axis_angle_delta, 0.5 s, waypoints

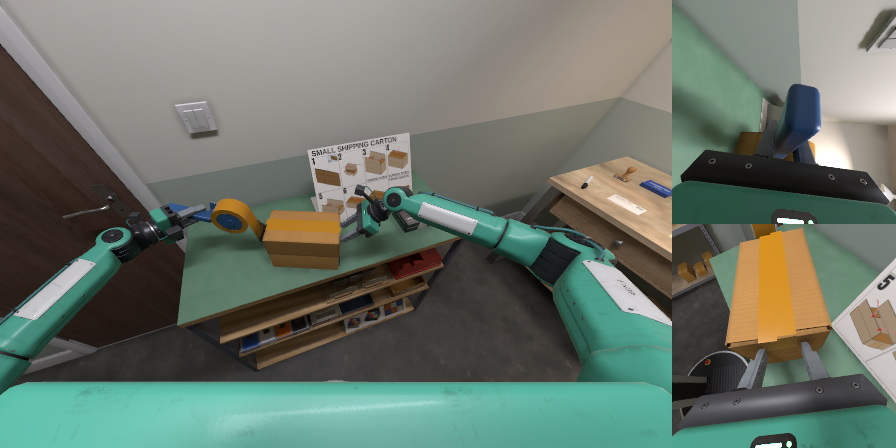R 610 -27 120, 2 70 -71, 100 -3 0, 50. L 633 424 189, 76 -63 -18, -1 -27 96, 22. Base. Head 0 48. Camera 135 2 690, 67 0 -75, 0 -100 0

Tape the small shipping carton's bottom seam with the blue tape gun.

right position: -0.1 0.2 0.0; rotation: 0.99 -0.16 -0.04 0.3
left position: 0.1 -3.9 5.5; rotation: 1.00 0.00 -0.04 17.6; gripper: 0.0
base: 0.0 0.0 0.0
